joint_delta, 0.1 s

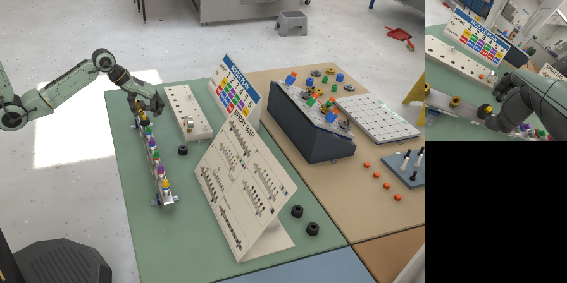R joints 11 -2 118 -13 -81 21, 534 -114 152, 0 0 -100, 84 -55 0, 53, tips 19 20 149, 31 93 150, 8 92 150, -14 48 79. Torso joints 824. Base. Camera -103 -1203 977, 53 59 -61, 76 -65 3

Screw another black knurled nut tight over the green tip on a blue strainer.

R559549477559480406501t500500500i500500500m500500500r500500499 B500500500
